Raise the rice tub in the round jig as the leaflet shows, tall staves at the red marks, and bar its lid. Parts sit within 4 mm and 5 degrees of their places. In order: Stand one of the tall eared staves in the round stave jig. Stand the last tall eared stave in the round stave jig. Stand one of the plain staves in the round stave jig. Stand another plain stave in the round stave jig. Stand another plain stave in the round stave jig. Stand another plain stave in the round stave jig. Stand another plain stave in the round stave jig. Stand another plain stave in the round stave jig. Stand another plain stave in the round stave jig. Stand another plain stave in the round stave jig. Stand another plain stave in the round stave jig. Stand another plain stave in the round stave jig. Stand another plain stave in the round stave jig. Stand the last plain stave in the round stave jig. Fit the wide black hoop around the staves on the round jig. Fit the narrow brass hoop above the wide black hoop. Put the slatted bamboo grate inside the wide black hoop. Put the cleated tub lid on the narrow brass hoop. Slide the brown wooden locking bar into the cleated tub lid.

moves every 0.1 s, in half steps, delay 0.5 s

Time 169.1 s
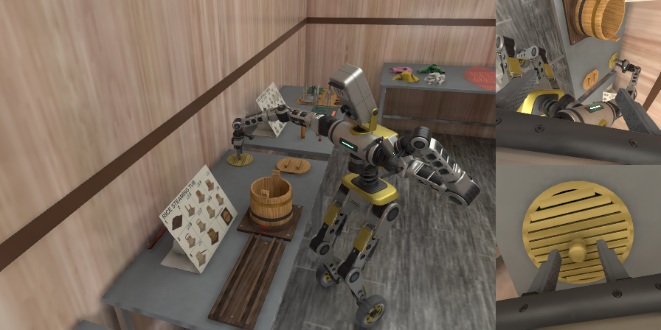C529 R477772765500600500484500401050e544696747 L610674559452571552452430552110e683690529

R500496500
R500472500
R498444494
R491420474
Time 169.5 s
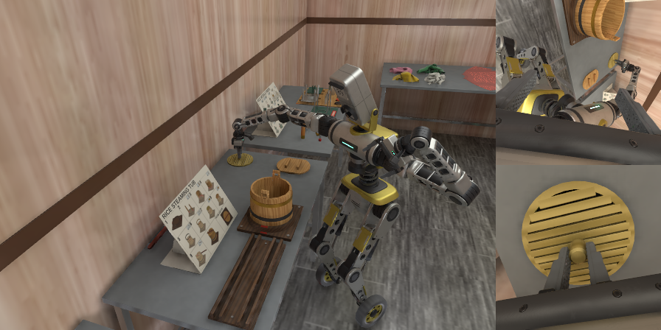C529 R477773765500600500484500401023e544696747 L610674559452571552452430552110e683690529

R479410448500502500500
R474408430
R472410421499504498500
R469412419
R469412417500504500500
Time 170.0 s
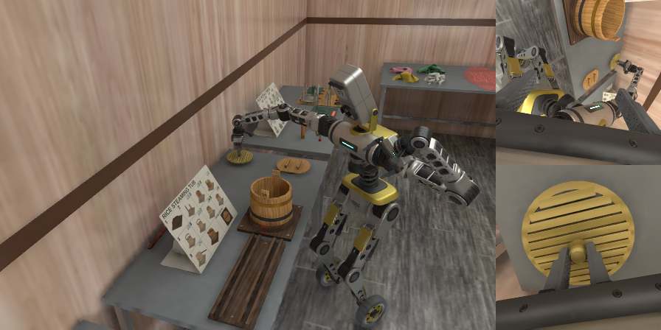C529 R476762763499600500484500401023e546694749 L610674559452571552452430552110e683690529

R469412417500504500500
R469412417500504500500e463458448
R472416414500504500500
R477420411500504500500
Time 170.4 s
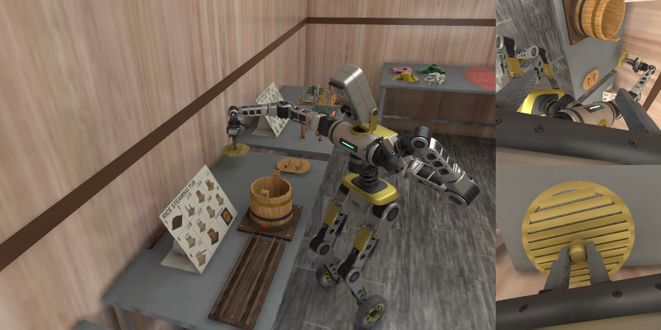C529 R470743747500600500482500402023e542689745 L610674559452571552452430552110e683690529

R485436400
R494452390500504500500
R507470384
R517484381500504500500
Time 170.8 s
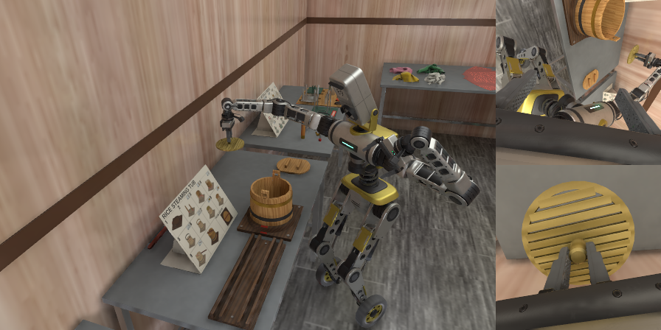C529 R463724729500600500479500402023e534681735 L610674559452571552452430552110e683690529

R522496380 L500500500
R524500377498504501500
R524500379498504501500
R522500380500504500500e484486444
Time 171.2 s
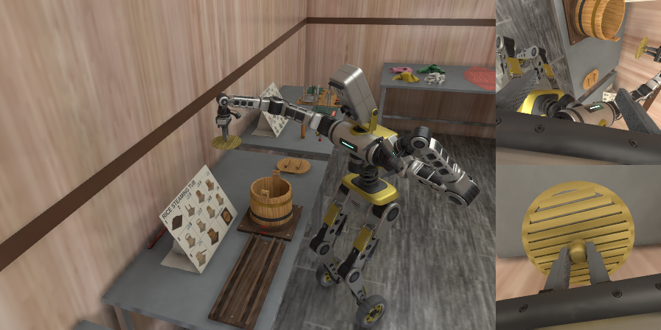C529 R462713706500600500476500403023e529676725 L610674559452571552452430552110e683690529

R522500380e484484434
R524498379500504500500e487488431
R527500380e488492427
R531502381498504501500e492494427
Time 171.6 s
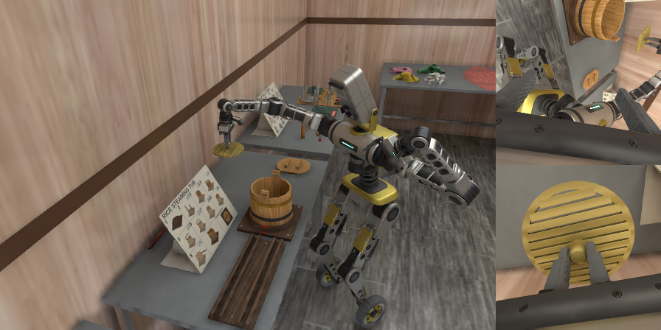C529 R467713680499600500473500404023e526675717 L610674559452571552452430552110e683690529

R545508388e495496439
R560514396500504500500e499498451
R576522408e499502465
R588526421499504498500e500500479
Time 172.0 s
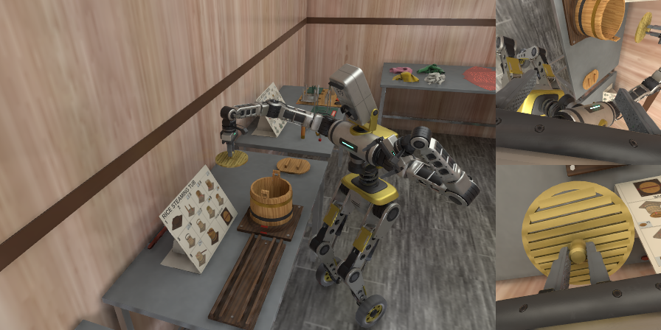C529 R472713654500600501471501404023e523672702 L610674559452571552452430552110e683690529

R591530433
R590528442498504501500
R572524455
R550514469
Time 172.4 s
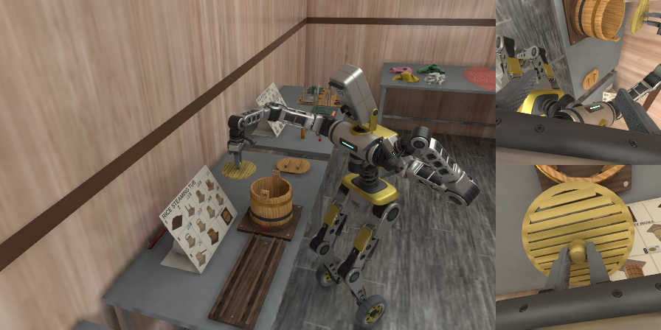C529 R484716632499600501468500405023e523672691 L610674559452571552452430552110e683690529

R525506485
hold
hold
hold
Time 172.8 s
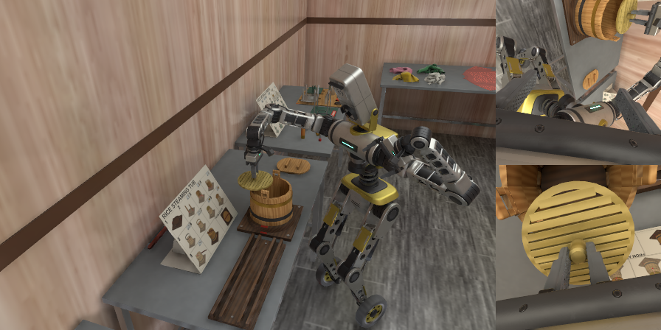C529 R502722619499600500466500406023e523672688 L610674559452571552452430552110e683690529

hold
R513500496
R526500491502502499500
R534498488
R536500488
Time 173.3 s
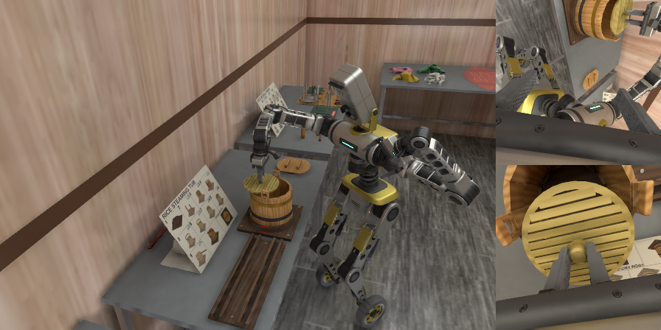C529 R505723617500600500466499406023e523672687 L610674559452571552452430552110e683690529

R534502488
R532506489
R521512492
R509518495
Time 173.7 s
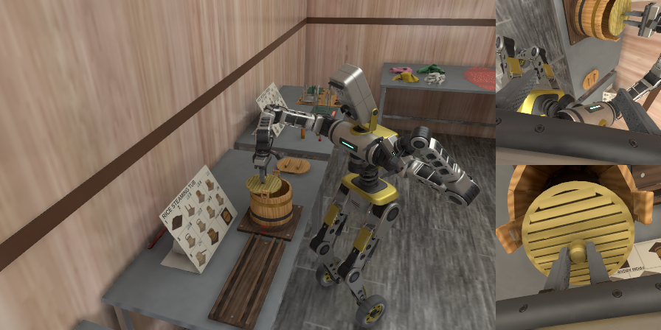C529 R510723615500600501465500406023e523671686 L610674559452571552452430552110e683690529

R500520500
R500522500
R500528500
R500538500
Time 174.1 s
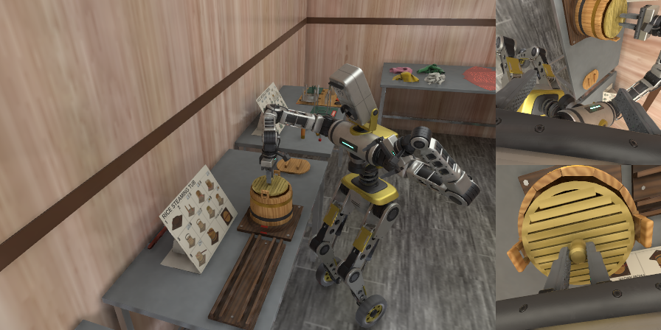C529 R516724613500600501465500406023e523671684 L610674559452571552452430552110e683690529

R500548500
R500556500
R500560500
R500560500
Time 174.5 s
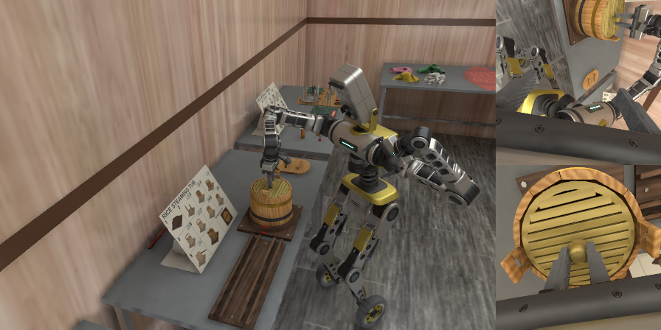C529 R516730613500600501465500406023e523673684 L610674559452571552452430552110e683690529

R501558502
R501556502
R498542501
R499526498
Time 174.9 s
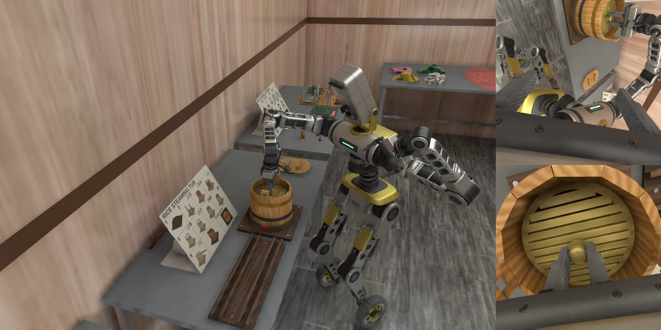C529 R516741613500600501465501406023e521679684 L610674559452571552452430552110e683690529

R500516500
R500514500
R500512500
R500510500
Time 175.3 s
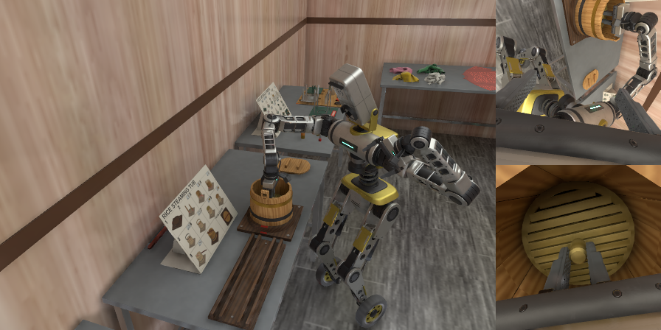C529 R516753613500600501465501406023e520684683 L610674559452571552452430552110e683690529

R500506500
R500502500
hold
hold
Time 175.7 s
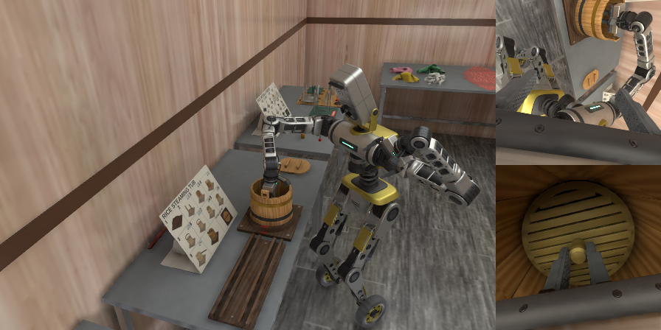C529 R516756613500600501465500406023e520686683 L610674559452571552452430552110e683690529

R500502500500500500517
hold
hold
hold
R500484500e502484499
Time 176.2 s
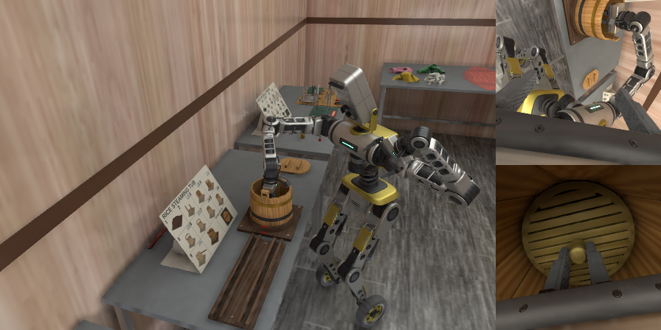C529 R516757613500600500465500406023e520687683 L610674559452571552452430552110e683690529

R500458500
R502426499
R500400500
R500384500
R500380500
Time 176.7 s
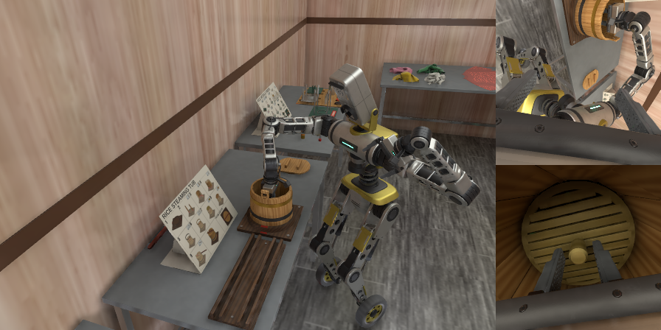C529 R516757613500600500465500406040e520686683 L610674559452571552452430552110e683690529

R502396508501496502500
R503424520501488502500
R503452534503480503540
R505474548503474503540
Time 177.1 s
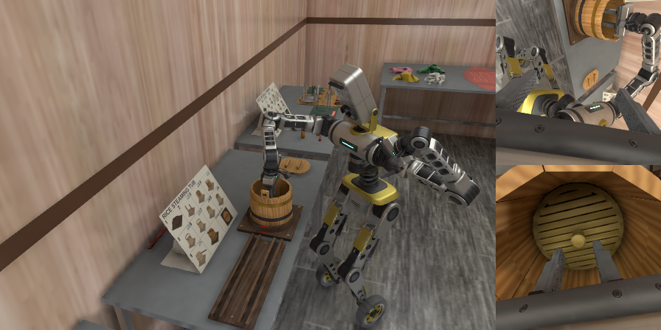C529 R516740613499600500465500406040e522676685 L610674559452571552452430552110e683690529

R509486570502464506540
R511490597500452508538 L500500500
R512492615501446510500
R515496618501442510500e525516626
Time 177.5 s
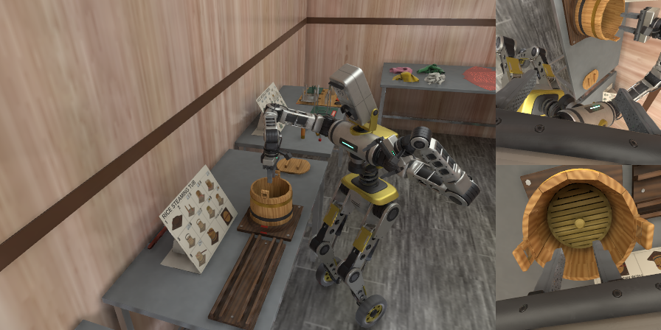C529 R517720616498600500470499404040e524669688 L610674559452571552452430552110e683690529

R515500618499442511500e538524628
R515500620499442511500
R515500620496440509500
R516500618496440507500
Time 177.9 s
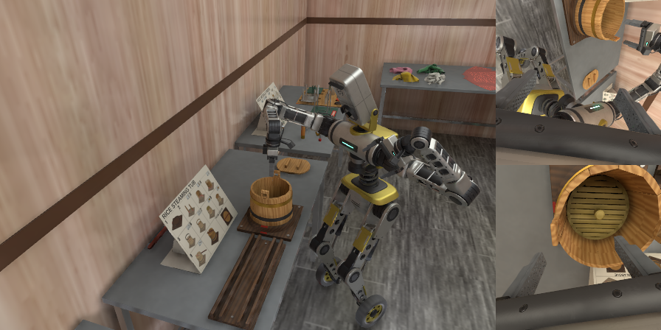C529 R519716633493600499500499400110e525670708 L610674559452571552452429552110e683690529

R516508616494442508500
R515524612494442508500
R515550600493442506500
R514578579493440506500
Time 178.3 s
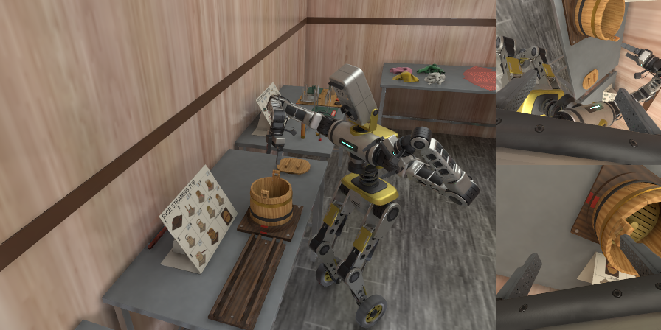C529 R522716658485599493542500409110e536678736 L610674559452571552452429552110e683690529

R510600557491440505500e611560541
R508610537491440505500e591544527
R508614527491442505500e566530513
R507612525490444503500
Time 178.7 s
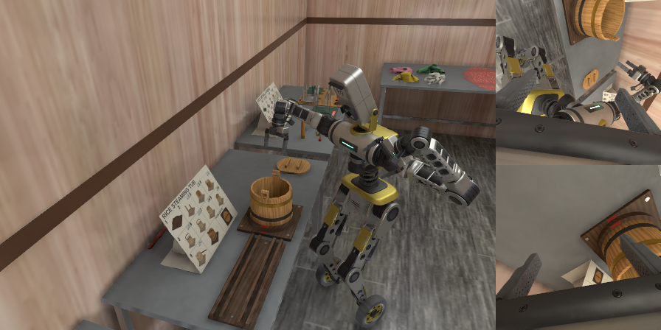C529 R526720682485597481577500436110e559694758 L610674559452571552452429552110e683690529

R506596521490452501500
R506570515494464502500
R505542509496478501500
hold
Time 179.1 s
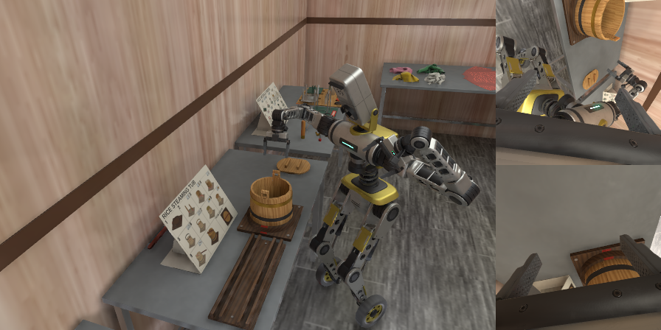C529 R528741694492595470597500475110e579704764 L610674559452571552452430552110e683690529

R499502502500498500500
hold
R500500500
B500500496
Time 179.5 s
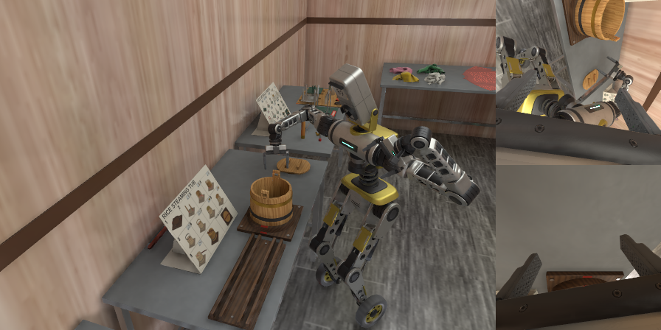C529 R529760697502593463600500506110e582704765 L610674559452571552452430552110e683690529

B500500485
B500500470
L498500501 B500500455
R501500502 B500500443
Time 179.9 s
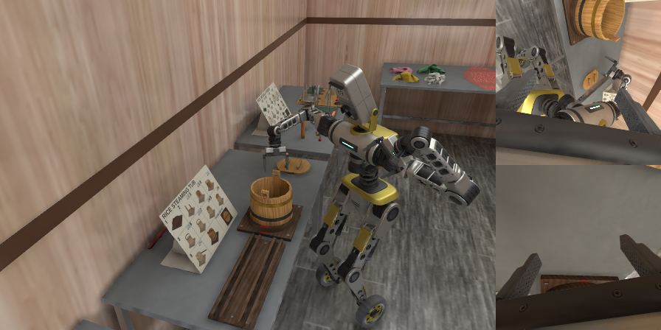C529 R529761698503593463600500508110e582703765 L610674559452571552452430552110e683690529

L498500501 B500500434
L498500501500502500500 B500500430
B500500429
B500500433
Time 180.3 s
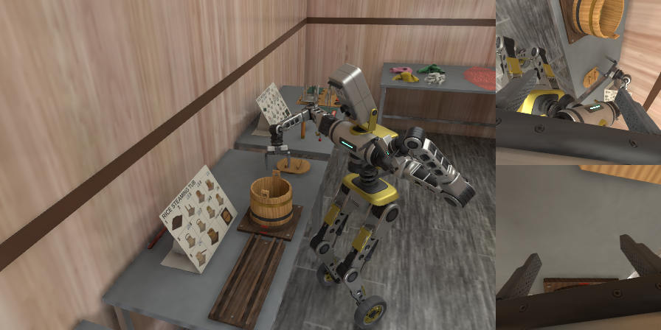C529 R534761706500593463600500500110e592703769 L603674561456571555456430556110e673690526

B500500440
L502500499 B500500450
B500500464
B500500480
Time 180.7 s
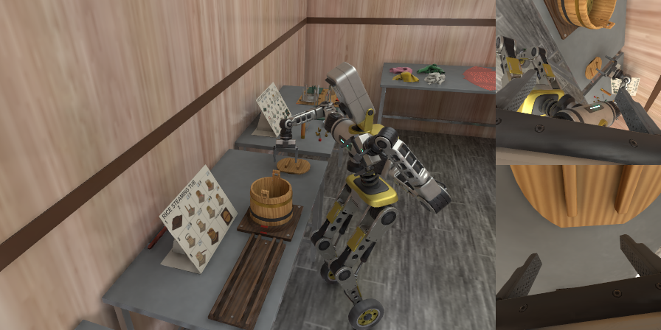C529 R547761725492593463598500480110e617704774 L585674569469571563469430564110e647690520

R499500498
L501500498500498500500
R499500498
hold
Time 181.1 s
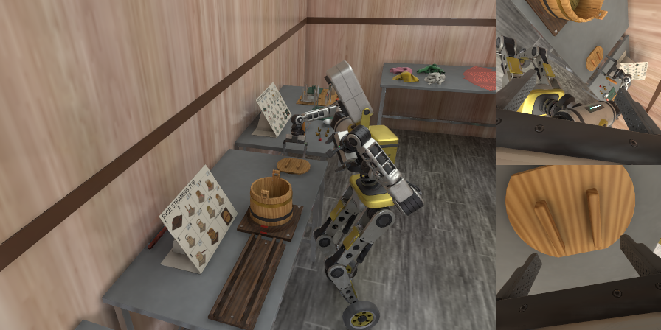C529 R560761737487593465594500465110e636704775 L573674577479571567479430568110e627690519

hold
R486500502500496500500
R473500506500494500500
R478500504
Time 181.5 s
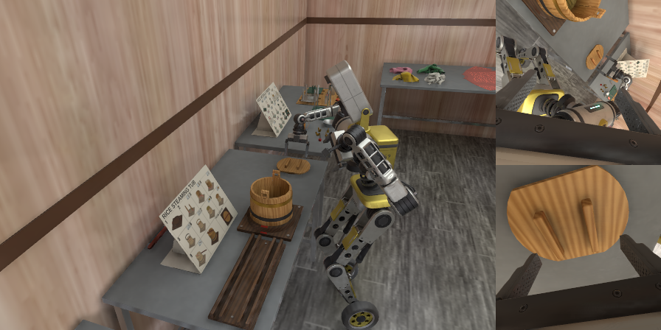C529 R561761737487593465593500464110e637703775 L573674577479571567479430568110e626690519

R492500502
hold
hold
R503524497
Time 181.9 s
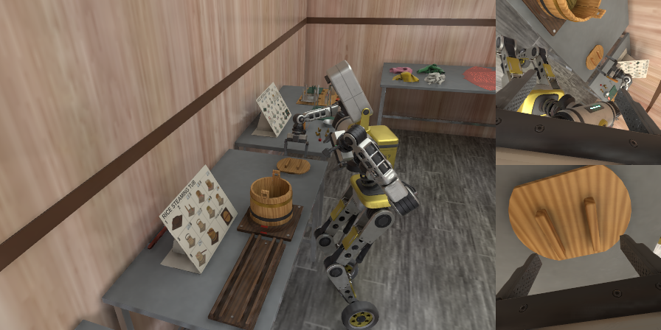C529 R558761738487593465594500466110e634702776 L573674577479571567479430568110e626690519

R507546494500502500500
R507556496
R504550499
R500534500
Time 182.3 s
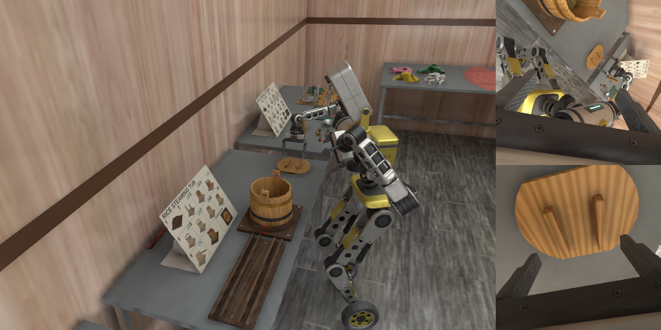C529 R557761738488593465594500467110e633702776 L573674577479571567479430568110e626690519

R500516500500500500460
R500504500500500500460
R500500500500500500460
R500500500500500500490
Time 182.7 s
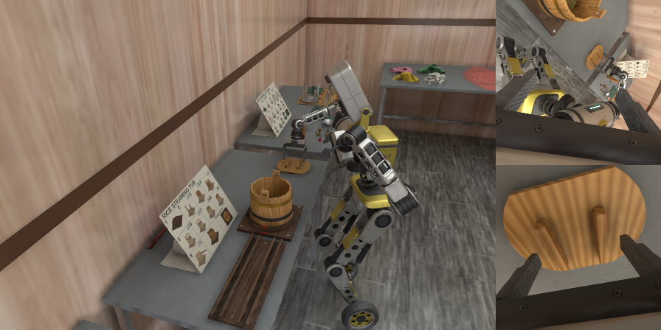C529 R558771737487593465594500466110e631701777 L573674577479571567479430568110e626690519

R500500500500500500490
R500500500500500500490
R500494500
R499470498
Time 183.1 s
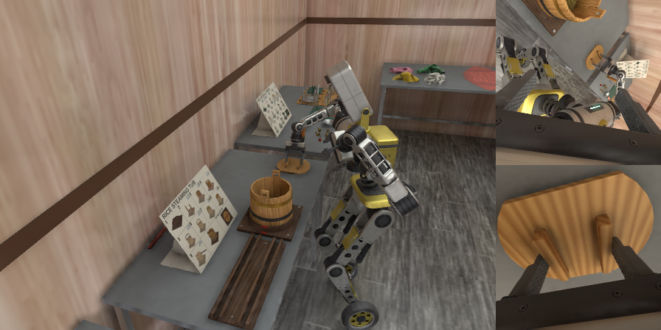C529 R558773737488593465594500466084e630701777 L573674577479571567479430568110e626690519

R498438492
R491412474
R482398451502500499500
R478394436504500499500
R476396430504500499500
R476396428504500499500
R476398428504500499500
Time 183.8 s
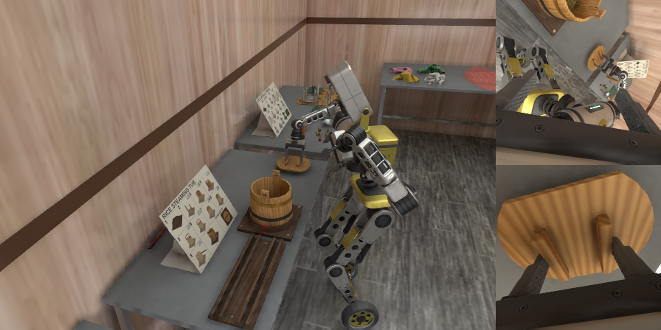C529 R558765736487593465594500466084e632700777 L573674578479571567479430568110e626690519

R475398426504500499500
R475402424504500499500
R472412416504500499500e394432470
R467426405
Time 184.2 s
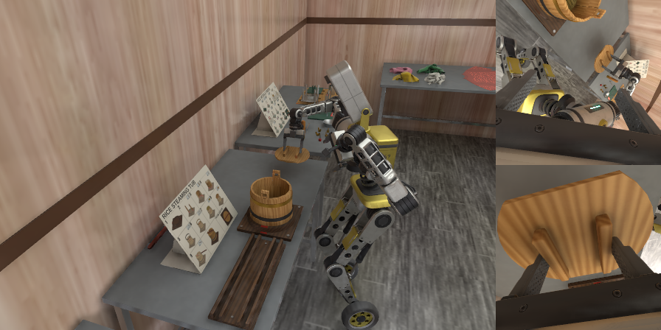C529 R553742723488594468594500465084e617696779 L573674578479571567479430568110e626690519

R464448394504502499500
R461470384
R460486380504500499500e400440412
R460494380504500499500
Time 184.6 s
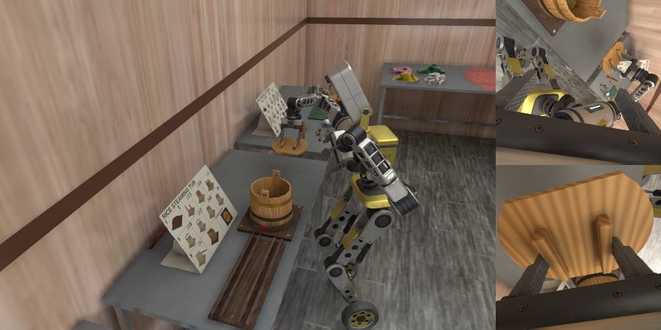C529 R547721706489595471594500465084e595685775 L573674578479571567479430568110e626690519

R458498379
R458498379502500499500
R458496379504500499500
R458492379e453476376
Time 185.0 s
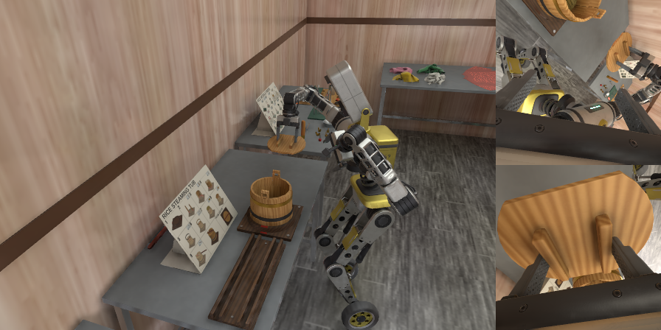C529 R539711683490596474593500464084e572670759 L573674577479571567479430568110e626690519

R458488381502500501500
R459484383502500501500
R459484383504500499500
R461484390
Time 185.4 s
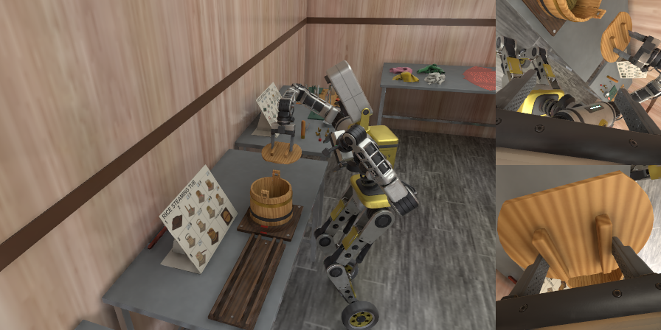C529 R531711658492597478593499464084e555663735 L573674578479571567479430568110e626690519

R467486414502500499500
R476488442
R486494473
R494498493
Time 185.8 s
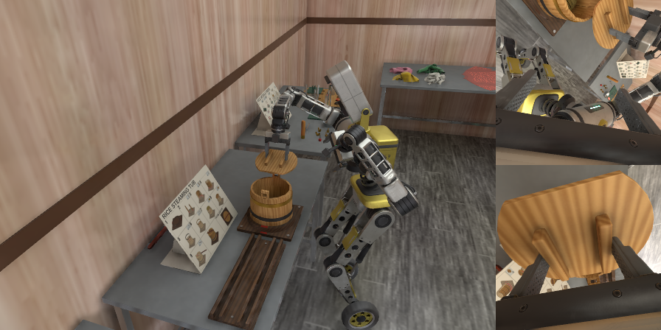C529 R522708632493598481593500464084e549661707 L573674578479571567479430568110e626690519

hold
hold
B500500501
B502500506
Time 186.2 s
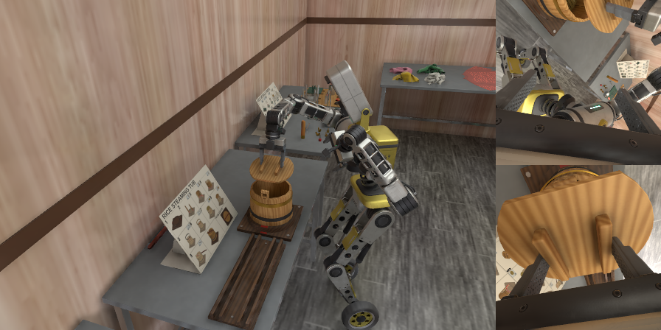C529 R517705615494598482593499464084e550662689 L573675577479571567479430568110e626690519

B503500513
B503500513
hold
R500498500
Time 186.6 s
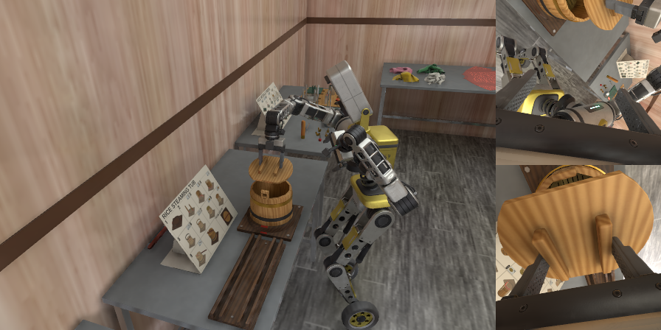C529 R516705615493598482593500464084e550662689 L573674577479571567479430568110e626690519

hold
hold
hold
R500510506
